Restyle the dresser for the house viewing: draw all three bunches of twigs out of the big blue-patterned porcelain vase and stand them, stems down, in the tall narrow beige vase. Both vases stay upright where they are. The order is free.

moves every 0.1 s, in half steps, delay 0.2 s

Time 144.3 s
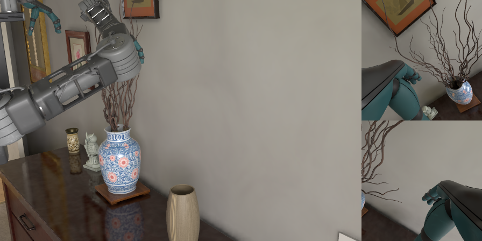C517 R444560624500600500581500559096t515488623i521606624m504606625r487607622e455541528 L357536685501600500419501441096t515512623i521394624m504394625r487393622e267540655

hold
B500496500
B500486500
B500473500
B500460499
B500449499
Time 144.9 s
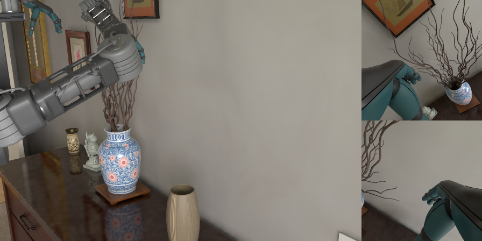C517 R446560621500600500581500559096t515488623i521606624m504606625r487607622e456541526 L359536683501600500419501441096t515512623i521394624m504394625r487393622e268540653

B501441499
B501436500
B500435500
B500437500
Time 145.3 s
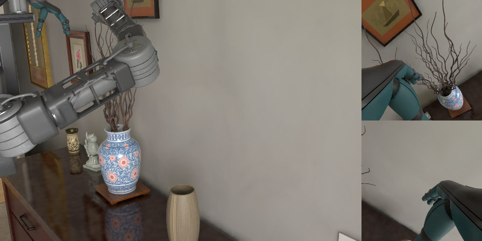C517 R459560603500600500581500559096t515488623i521606624m504606625r487607622e468541510 L373536665501600500419501441096t515512623i521394624m504394625r487393622e280540638

B500442499
B500451499
B501462499
B501474500
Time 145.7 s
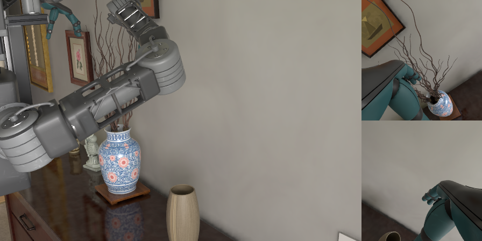C517 R475560582500600500581500559096t515488623i521606624m504606625r487607622e483541488 L389536644501600500419501441096t515512623i521394624m504394625r487393622e296540616

B500488500
hold
hold
R500502500 L500502500 B500499500
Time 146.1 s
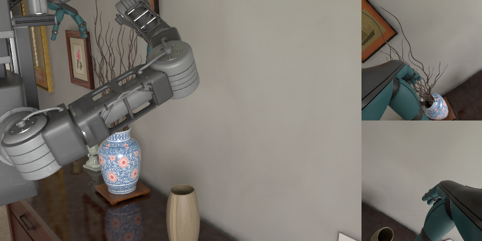C517 R480560575500600500581500559096t515488623i521606624m504606625r487607622e491541479 L395536637500600500419501441096t515512623i521394624m504394625r487393622e303540607

R501512498e500512500 L500512500e500512500
R501528498e500528500 L500528500e500526500
R500542500e500542500 L500542500e500542500
R499552502e503548499 L500552500e499552502
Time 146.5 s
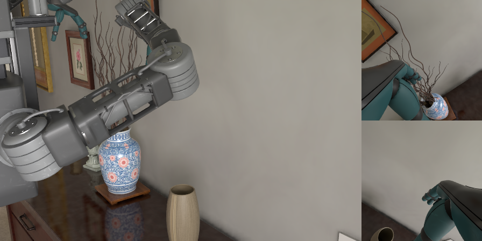C517 R481561575500600500581500559096t515488623i521606624m504606625r487607622e491541479 L395538637501600500419501441096t515512623i521394624m504394625r487393622e303541607

R500552500e503548499 L500552500e499552502
R500548500e501546498 L500548500e499546502
R500544500e500544500 L500544500e500544500
R500542500e500544500 L500542500e500544500
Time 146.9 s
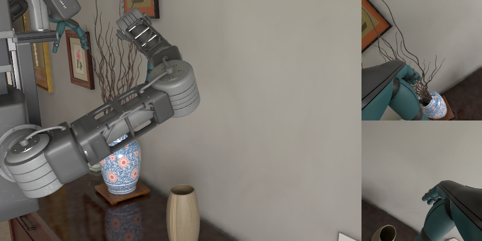C517 R481572575500600500581500559096t515488623i521606624m504606625r487607622e491551479 L395548637501600500419501441096t515512623i521394624m504394625r487393622e303551607

R500542500e500542500 L500542500e500542500
R500540500e500540500 L500540500e500540500
R500536500e497538501 L500536500e501536498
R500524500e496530502 L500524500e503524495
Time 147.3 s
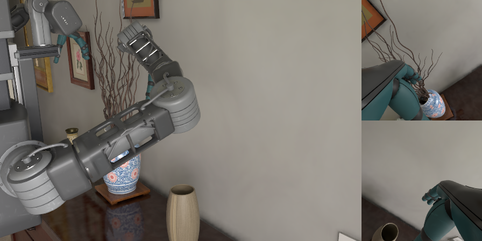C517 R481581575500600500581500559096t515488623i521606624m504606625r487607622e491560478 L395557637501600500419501441096t515512623i521394624m504394625r487393622e303561607

hold
hold
hold
R500502500 L500502500
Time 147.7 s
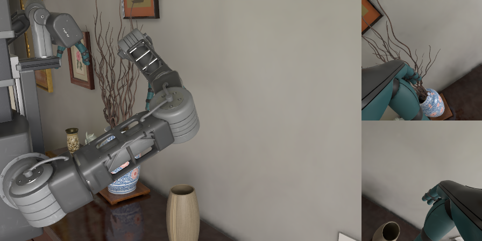C517 R480585575500600500581500559096t515488623i521606624m504606625r487607622e491566479 L395561637500600500419501441096t515512623i521394624m504394625r487393622e304566607

hold
E506497
E527485
E557468
E584453
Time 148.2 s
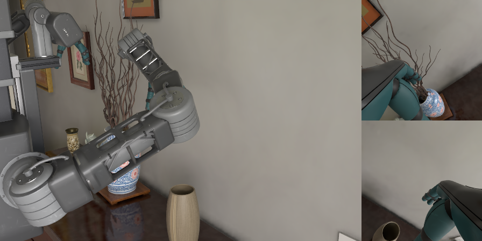C517 R481585575500600500581500559096t515488623i521606624m504606625r487607622e491566479 L395561637501600500419501441096t515512623i521394624m504394625r487393622e304566607

E593448
E578456
E549473
hold
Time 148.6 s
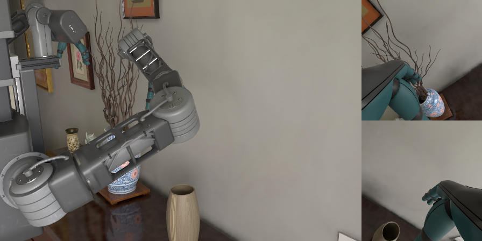C517 R481585575500600500581500559096t515488623i521606624m504606625r487607622e491566479 L395561637501600500419501441096t515512623i521394624m504394625r487393622e303566607

hold
hold
hold
hold
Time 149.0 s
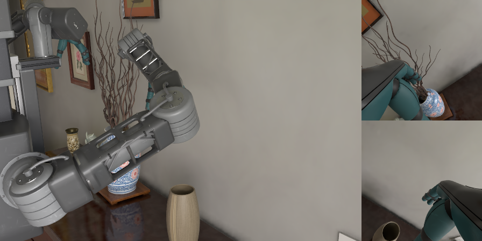C517 R480585575500600500581500559096t515488623i521606624m504606625r487607622e491566479 L395561637501600500419501441096t515512623i521394624m504394625r487393622e303566607

hold
L497508511500496496500t500491501i500509501m500509500r500510500
L494516522499492487500t500489501i500512501m500512500r500512500
L489528534498486480500t500487501i500513501m500512500r500512500
L488536544497482474500t500489500i500510500m500512500r500511500
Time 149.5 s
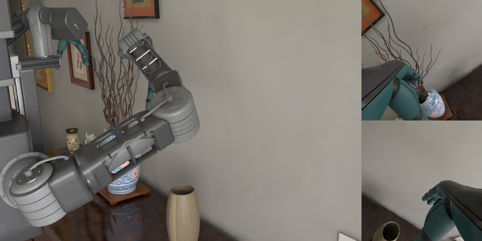C517 R481585575500600500581500559096t515488623i521606624m504606625r487607622e491566479 L394562638503600500420502440093t515507624i521400626m504399625r488399622e303567607

L489544553496480470500t500489501i500505501m500503500r500506500
Re500500500 L488550560496478465500t500496500i500502500m500504500e545666541
L488558571497472458500t500489500i500505500m500503500r500502500e546674520
L482570584495466452500t500501499i500498499m500502500e545674495
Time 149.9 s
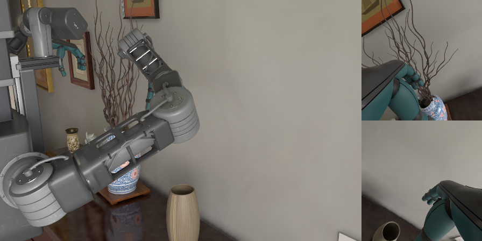C517 R480585575500600500581500559096t515488623i521606624m504606625r487607622e491566479 L393569648523597500430517430067t515493625i521412626m504410625r488411622e304589615

L477576589495464447500t500494500i500502500m500503500e546672471
L478580591494462446500t500505500i500499500m500501500e545656453
L486582580494462446500i500501500
L497582564494462446500
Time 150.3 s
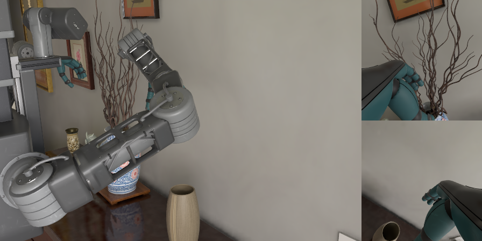C517 R481585575500600500581500559096t515488623i521606624m504606625r487607622e491566479 L390583665556582506459534416060t515489625i521413626m504413625r488413622e315625615

L517582541496462445500
L535582521496462445500
L547580505495464447500
L553578495495464447500
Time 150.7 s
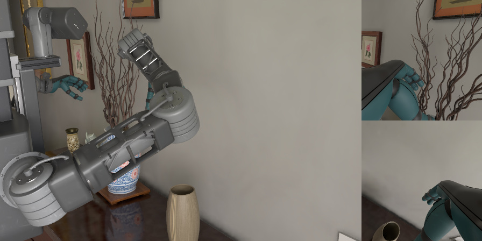C517 R480585575500600500581500559096t515488623i521606624m504606625r487607622e491566479 L392598678581555522498539408064t515493625i521413626m504414625r488413622e326653601

L552570491495468452500
L549562488497472458500e584548397
L539550491496476465500e557528419
L531544494497480471500e547516434
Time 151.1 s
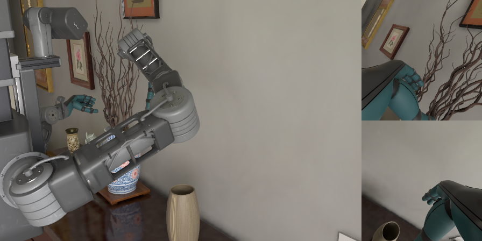C517 R481585575500600500581500559096t515488623i521606624m504606625r487607622e491566479 L403612678588525541533530411064t515493625i521413626m504414625r488413622e346672578

L526532497499486478500e541508451
L520522498498490485500e531504466
L509512499e518502483
L503504498499498498500e508500493
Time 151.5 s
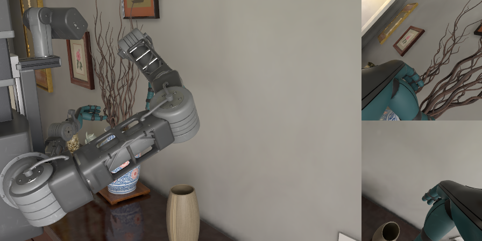C517 R481585575500600500581500559096t515488623i521606624m504606625r487607622e491566479 L409620677585508552550520416064t515493625i521413626m504414625r488413622e356676563

Le502500499
hold
L501500502
L508500507e496498509
L519500512e495496519
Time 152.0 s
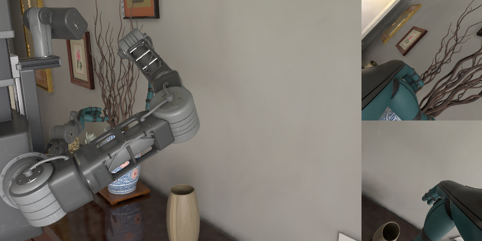C517 R480585575500600500581500559096t515488623i521606624m504606625r487607622e491566479 L410621677584507553551519416064t515493625i521413626m504414625r488413622e359677561

L532500519501500497500e497496527
L540500521e504494530
L538500522e502492531
L535502521e499490531
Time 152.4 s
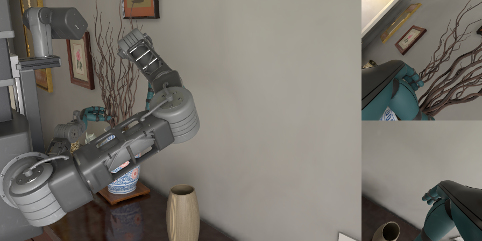C517 R480585575500600500581500559096t515488623i521606624m504606625r487607622e491566479 L414621679584506553551518416064t515493625i521413626m504414625r488413622e358676564

L533504520e499492531
L533502520e499492531
L529502518e500490528
L522502515e502492520
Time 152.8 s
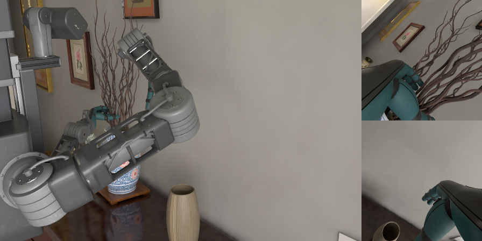C517 R480585575500600500581500559096t515488623i521606624m504606625r487607622e491566479 L421621684584506553552518416065t515493625i521413626m504414625r488413622e359674571

L514502508e503496512
Le501498506
hold
hold
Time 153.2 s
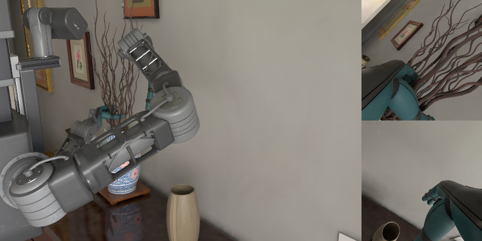C517 R481585575500600500581500559096t515488623i521606624m504606625r487607622e491566479 L426621687584506553552518416065t515493625i521413626m504414625r488413622e359673575

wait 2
R506498487 Lt500496500i500504500m500505500r500505500
R514494471503498501500
R521490453 Li500504500m500505500r500505500
R528488440503498501500 Lt500496500i500504500m500505500r500505500
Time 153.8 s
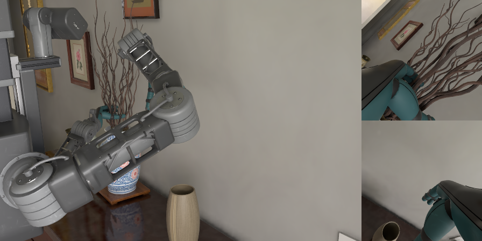C517 R481585574500600500581500559096t515488623i521606624m504606625r487607622e491566478 L426621687584506553552518416063t515492625i521414626m504415625r488414622e359673575

R536486426505496501500 Li500505500m500505500r500505500
R541484414506494503500e526514409 Lt500496500i500505500m500505500r500505500
R544482408505496501500e521514400 Lt500496500i500505500m500505500r500505500
R543480406505496501500 Lt500496500i500505500m500505500r500505500
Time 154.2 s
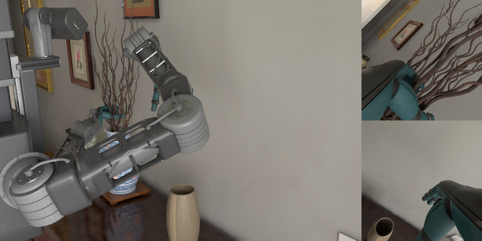C517 R487582562499600503580499561096t515488623i521606624m504606625r487607622e497569466 L426621687584506553552518416052t515487625i521420626m504422625r488421622e359673575

R545482405504496502500 Lt500496500i500505500m500505500r500505500
R545482405504494502500 Lt500495500i500506500m500505500r500505500
R545482405505496501500 Lt500495500i500506500m500505500r500505500
R545482405506496503500 Lt500495500i500500499m500505500r500505500
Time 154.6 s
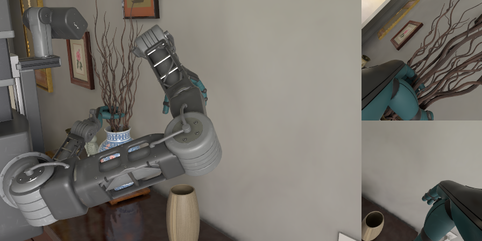C517 R496579543498600507577497563096t515488623i521606624m504606625r487607622e500573445 L426621687584506553552518416041t515483625i521426626m504428625r488427622e359673575

R545482405505496501500e482518409 Lt500495500i500498500m500505500r500505500
R546482407505494501500 Lt499500500m500505500r500505500
R545482405505496501500 Lm500505500r500505500
R546482407505496501500 Lm500505500r500501500
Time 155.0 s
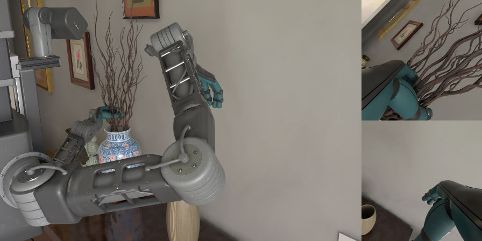C517 R506575523496599512575495566096t515488623i521606624m504606625r487607622e499578425 L426621687584506553552518416031t516477625i521429625m504434625r488433622e359673575

R544480408504496502500 Lm500505500r500499500
R541482412504496502500 Lm500505500
R535486424504496502500 Lt500492498i500504499m500502499r500502499
R529488437504496502500 Lt502478495i500512498m500504498r500503499
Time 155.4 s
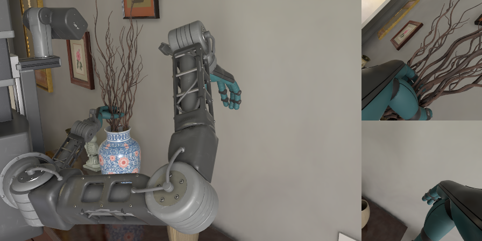C517 R515571504494599516573493568096t515488623i521606624m504606625r487607622e494583410 L426621687584506553552518416030t515479625i521428626m504440626r488435622e359673575

R522492455503498501500 Lt503467489i499518495m500507496r500505499
R514494469 Li499515496m500509496r500504499
R507498484 Lt503473490m501511495r500505499
R502498496500500500500 Lt504472489m501512495r501505498
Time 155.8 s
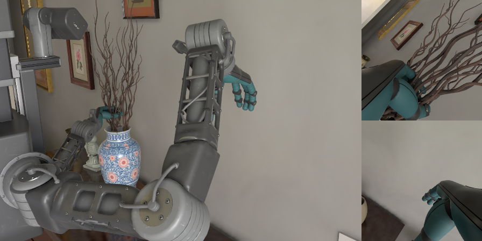C517 R521568490492598519571492570096t515488623i521606624m504606625r487607622e489586402 L426621687584506553551518416016t515470623i521436624m504442625r488437621e359673575

R500500500 Lt504468486i500511497m501513494r501506498
L500500500t505464483i500514496m500513493
L500498500t505462481i500515495m500514492
L500484500i500514496e492494514
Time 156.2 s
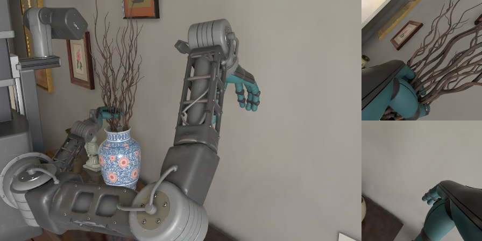C517 R522568489493598519571492570096t515488623i521606624m504606625r487607622e489586401 L426621687584506553552518416013t515469623i520438623m505444625r488438621e359673575

L500468500498498501500e492490526
L499448503t505466485i500510498m500513493
L501436502t504470488i500508499m500511494r500505499
L503426501499500503500t504472489i500508499r500504499
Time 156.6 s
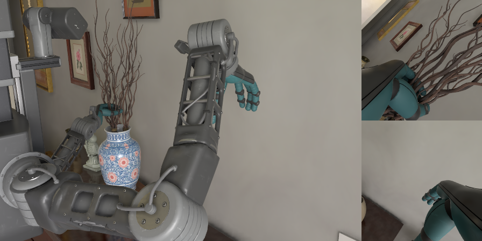C517 R522568489493598519571492570096t515488623i521606624m504606625r487607622e489586401 L426617687584506554552518417013t515469623i520439622m504444625r488438621e358672578

L503422501t505468486i500511497m502512493r500505499
L503412501t505464483i500515496m502513493r500506498e518468552
L504404502499500503500t505463482i500516495m501514492e521460557
L505396501r501507498e528452560
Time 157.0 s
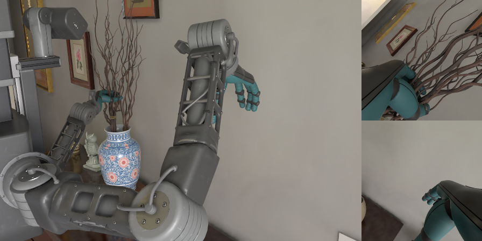C517 R522568489493598519571492570096t515488623i521606624m504606625r487607622e489586401 L427601688584507554552518416013t515469623i520437623m505444625r488438621e361668586

L507394500i499514496e532446560
L507392500501500502500e534440559
L509392499502498503500e536434555
L508392498e537430552
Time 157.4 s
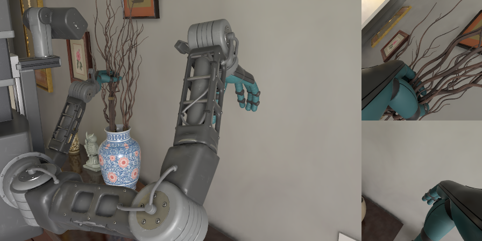C517 R522568489493598519571492570096t515488623i521606624m504606625r487607622e489586401 L428580688584507553551519416011t514468622i520439622m504445624r488438621e366658598

L505392497t505472486i500514496m500505497r500507497e537426548
L504392495t502480491i500511497m500504500r500507497e537420544
L503394489i500511496e533420537
L506412466499500503500m501504499r500504499
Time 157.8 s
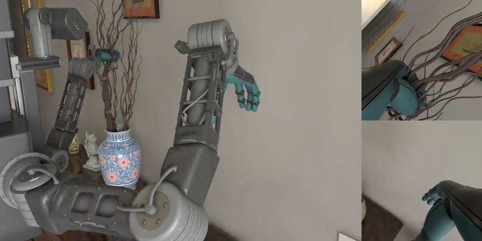C517 R522568489493598519571492570096t515488623i521606624m504606625r487607622e489586401 L429557687584508554552520417000t517454617i520445622m504454619r488444619e374644609

L508434438499502503500m501504497
L512468412m500505496r500501501
L514498400500502500500t502476489i500514495m500509496
L516512396500502500500r500502500e516524479
